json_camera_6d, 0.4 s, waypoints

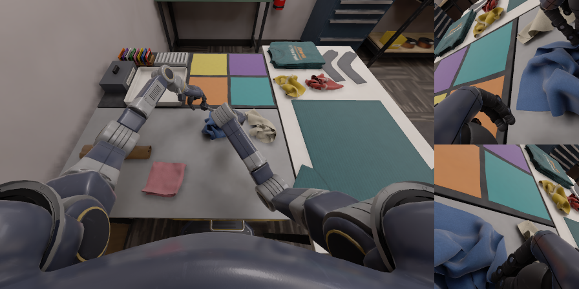R 69 -86 737, 0 50 87, 53 -74 42, 0, tips 15 41 126, 26 47 125, 6 52 127, -10 43 56, -22 42 51. L -101 -197 779, 0 49 87, -88 41 -23, 28, tips 15 -25 124, 24 -69 125, 6 -68 125, -10 -40 66, -22 -40 59. Base. Head 0 60. Camera 1400, 0 -50 -87
{"right": {"position": [0.069, -0.086, 0.737], "rotation": [-0.848, -0.460, 0.262, 0.530, -0.736, 0.421], "gripper": 0.000, "thumb": [0.015, 0.041, 0.126], "index": [0.026, 0.047, 0.125], "middle": [0.006, 0.052, 0.127], "ring": [-0.010, 0.043, 0.056], "little": [-0.022, 0.042, 0.051]}, "left": {"position": [-0.101, -0.197, 0.779], "rotation": [0.470, 0.767, -0.437, -0.882, 0.409, -0.232], "gripper": 0.028, "thumb": [0.015, -0.025, 0.124], "index": [0.024, -0.069, 0.125], "middle": [0.006, -0.068, 0.125], "ring": [-0.010, -0.040, 0.066], "little": [-0.022, -0.040, 0.059]}, "base": [0.000, 0.000, 0.000], "head": [0.002, 1.048]}

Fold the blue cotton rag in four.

{"right": {"position": [0.080, -0.091, 0.733], "rotation": [-0.921, -0.338, 0.195, 0.390, -0.799, 0.457], "gripper": 0.000, "thumb": [0.018, 0.070, 0.114], "index": [0.020, 0.036, 0.120], "middle": [0.005, 0.037, 0.119], "ring": [-0.010, 0.043, 0.056], "little": [-0.021, 0.041, 0.051]}, "left": {"position": [-0.081, -0.197, 0.782], "rotation": [0.470, 0.767, -0.437, -0.882, 0.409, -0.232], "gripper": 0.028, "thumb": [0.015, -0.025, 0.124], "index": [0.024, -0.069, 0.125], "middle": [0.006, -0.068, 0.125], "ring": [-0.010, -0.040, 0.066], "little": [-0.021, -0.040, 0.059]}, "base": [0.000, 0.000, 0.000], "head": [0.004, 1.047]}
